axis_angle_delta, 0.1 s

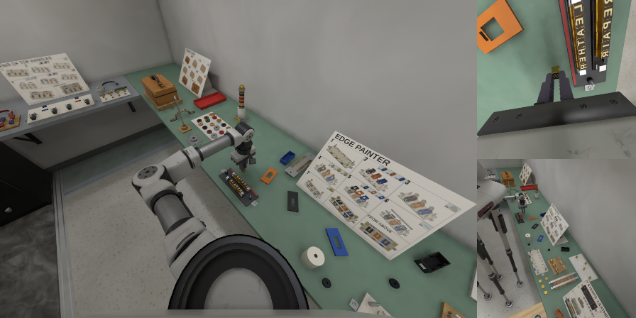R 747 -23 55, 1 0 -100, -62 79 -1, 12. Base. Head 0 49. Camera 249 0 684, 66 0 -75, 0 -100 0

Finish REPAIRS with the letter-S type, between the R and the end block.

position: -1.3 1.4 3.2; rotation: 0.24 0.24 0.94 0.3; gripper: 0.0
head: -0.1 0.0
